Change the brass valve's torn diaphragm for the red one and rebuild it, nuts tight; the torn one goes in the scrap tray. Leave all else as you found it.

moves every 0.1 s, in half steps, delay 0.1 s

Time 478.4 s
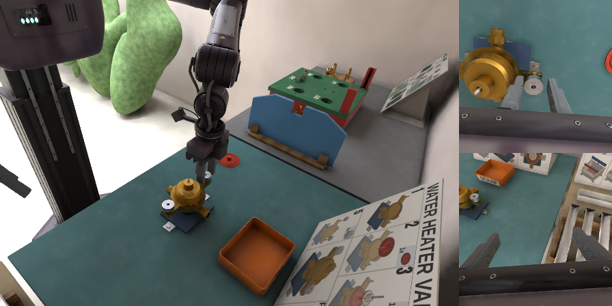C537 R419592314577560481480495402110e339482308 L496620377500600500554500584035e500527447

hold
L498498501500546500500
L499498503500592500500
L499498503500608500500
L498498501500610500500e498474487
L499498503500610500500
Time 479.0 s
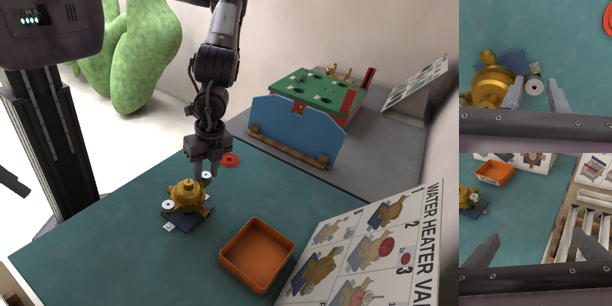C537 R419592313577560481480495402110e339482308 L496620377500600500590500543035e500525446

L501498502500608500500
L499500503500608500500e498474487
L499498503498610501500
L499498503498610501500
L499498503500610500500
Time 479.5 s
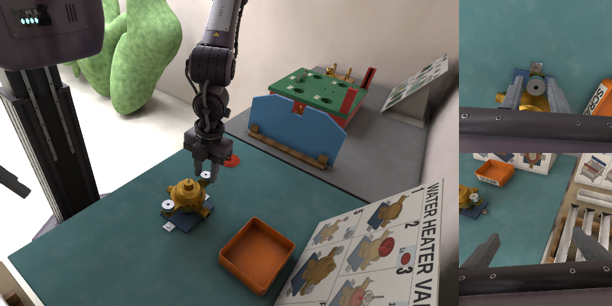C537 R419592313577560481480495402110e339482308 L496620377500600500583500444035e499517443

L501498502499608498500e493470481
L499498503500608500500
L499498503500610500500
L499500503500610500500
L501498502498608501500e495486491
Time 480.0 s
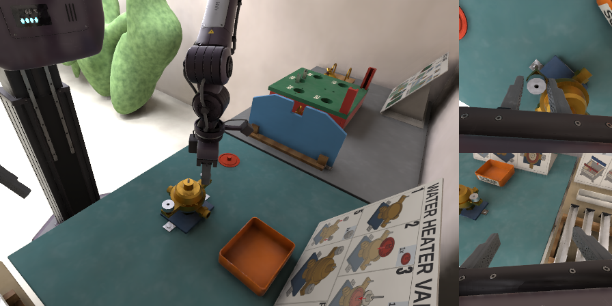C537 R419592313577560481480495402110e339482308 L495620377500600501492501400035e498510439

L499498503498608501500e497494495
L500500504500610500500e498496496
L499500503500610500500e501508497
L498498501500608500500e501502502
L499498503498608501500e499500498
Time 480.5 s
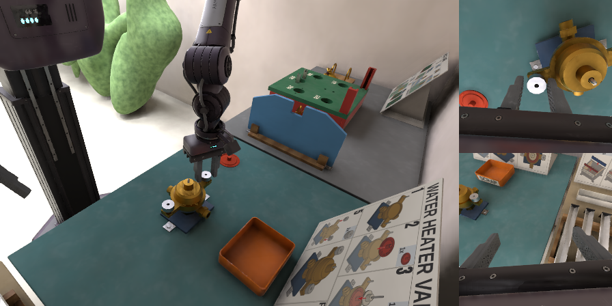C537 R419592313577560481480495402110e339482308 L496620377500600501410500457035e497508438

L499498503500610500500e500500500
L501498502500610500500e499498498
L499500503500610500500e500506496
L499500503500608500500
L499500503500608500500e499496498
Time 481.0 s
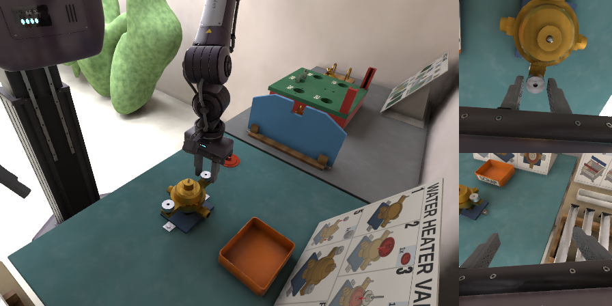C537 R419592313577560481480495402110e339482308 L496620377500600500417500556035e497508438

L498498501498602501500
L500498504500564500500
L502498504500522500500
hold
L499500503500498500465
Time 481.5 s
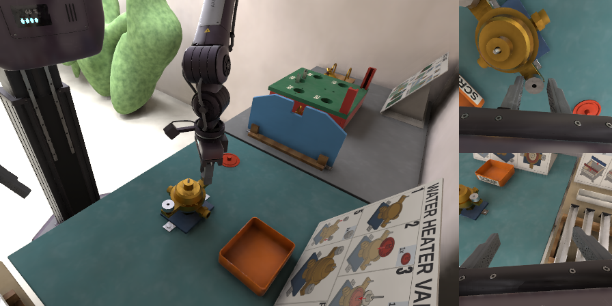C537 R419592313577560481480495402110e339482308 L496620377500600500473500596035e496505437

hold
hold
hold
hold
hold
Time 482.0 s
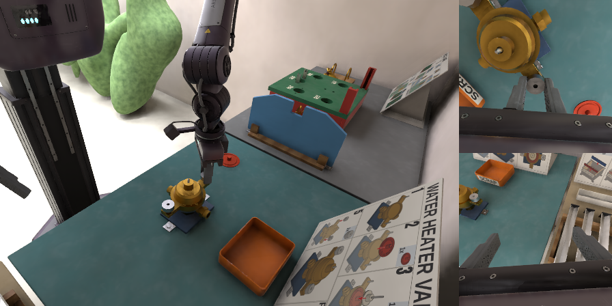C537 R419592313577560481480495402110e339482308 L496620377500600500473500596025e496506437

L498498505500492500500
L498498505500454500500
L498498505500412500500
L498498505500394500500
L498498505500390500500
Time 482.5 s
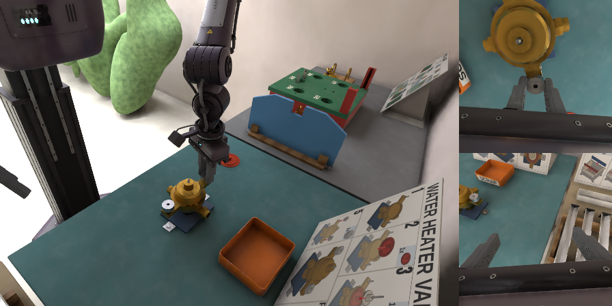C537 R419592313577560481480495402110e339482308 L496620377500600500434500575025e497508439

L500498504500390500500
L500498504500390500500
L500498504500388500500
L500498504500390500500
L500498504500390500500
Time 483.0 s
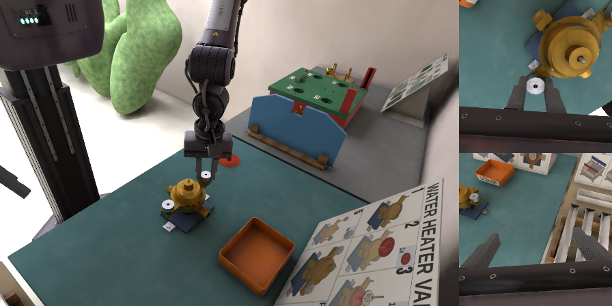C537 R419592313577560481480495402110e339482308 L496620377500600500402500480025e499517443

L500498504500390500500e502522504
L500498504500392500500
L500498504500390500500
L500498504500390500500
L500498504500390500500e499514503
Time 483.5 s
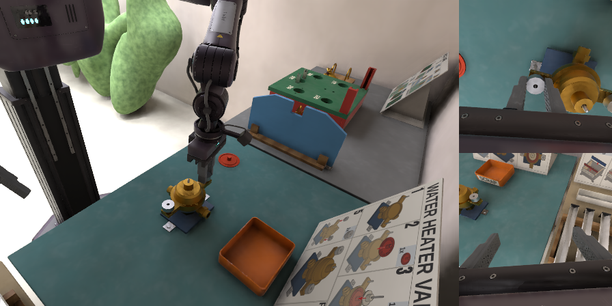C537 R419592313577560481480495402110e339482308 L495620377500600500468500405025e500524445

L500498504500390500500e499498498
L501498506500390500500e500496496
L501498506500392500500e500498496
L501498506500392500500
L501498506500390500500e499500498
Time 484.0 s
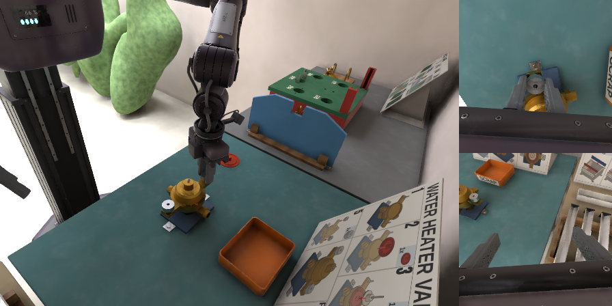C537 R419592313577560481480495402110e339482308 L495620376500600500566500425025e500525446

L501498506500390500500e499500494
L501498506500390500500e500498496
L501498506500390500500e500498496
L499498507500392500500e499498494
L499498507500392500500e499500498
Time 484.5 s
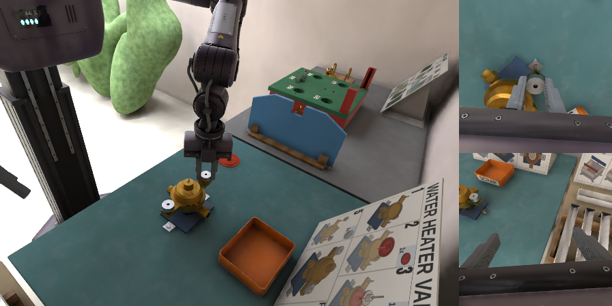C537 R419592313577560481480495402110e339482308 L496620376500600500598500520025e500525446

L499498507500390500500
R497498504 L499498507500398500510e499516498
L499498507500438500500
L498498505500478500500
hold
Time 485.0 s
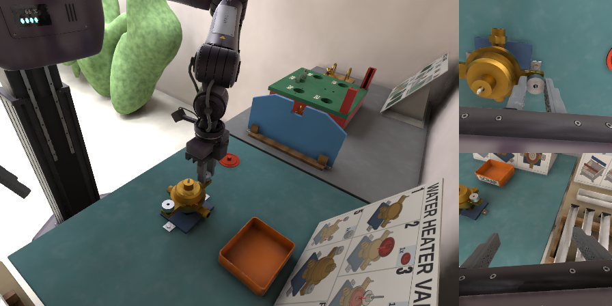C537 R419592313577560481480495402110e339482308 L496620376500600500554500584026e500527446

L499498503
hold
hold
hold
hold
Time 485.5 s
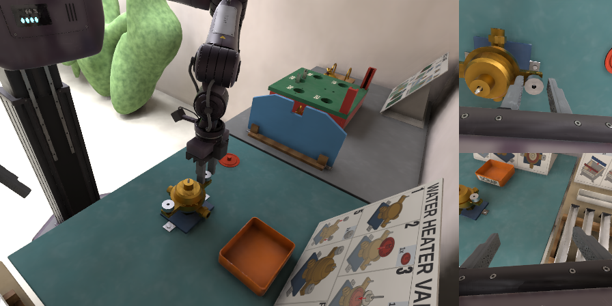C537 R419592313577560481480495402110e339482308 L496620377500600500553500585035e500527446

hold
L499498503500548500500
L499498503500594500500
L499500503500608500500e500480491
L499500503500608500500
L499498503500608500500e498472487
